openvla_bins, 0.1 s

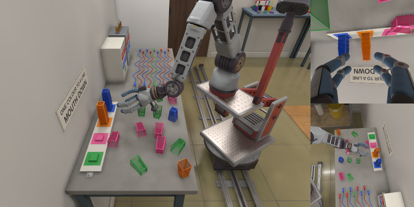R -147 -4 912, -91 25 34, -13 60 -79, 58, tips 19 -37 147, 18 37 146, -18 37 147, -18 -37 147. Base. Camera 680, 0 -79 -61

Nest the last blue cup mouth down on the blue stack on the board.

151 128 130 128 136 132 118 128 128 128 128 128 128 128 128 128 128 128 128 128 128 128
